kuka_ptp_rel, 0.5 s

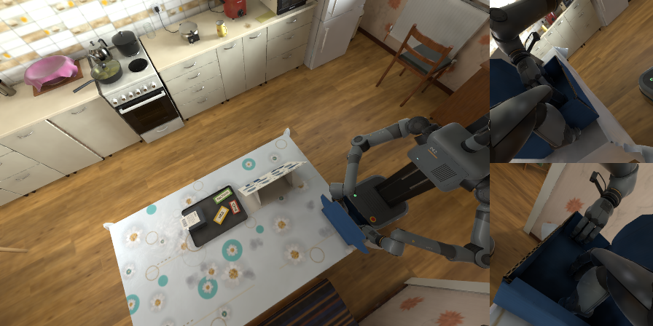R joints 44 29 -43 81 77 -69 -54, 596 -33 20, 8 1 -100, -4 100 1, 46, tips 17 16 124, 26 78 125, 6 78 124, -15 79 121. L joints 35 54 -44 103 85 -60 -47, 542 139 28, 7 1 -100, -10 100 0, 22, tips 17 -31 122, 25 -68 125, 6 -69 124, -14 -68 121. Torso joints 595. Base. Camera 1182 35 1403, -13 -43 -89, -90 42 -7

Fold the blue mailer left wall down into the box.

R: PTP_REL {A1 -0.04, A2 0.04, A3 0.04, A4 0.02, A5 0.04, A6 0.00, A7 -0.05}
R: GRIP(50.3)
L: PTP_REL {A1 0.04, A2 -0.10, A3 -0.10, A4 0.00, A5 -0.16, A6 0.03, A7 0.13}
L: GRIP(0.0)
L: SET_thumb({thumb_x 0.1, thumb_y -6.1, thumb_z -2.7})
L: SET_index({index_x -1.1, index_y 3.6, index_z -1.1})
L: SET_middle({middle_x 0.0, middle_y 2.6, middle_z -0.2})
L: SET_ring({ring_x 0.1, ring_y 0.9, ring_z -0.6})
SET_base({forward 0.0, left 0.0, turn_left 0.05})
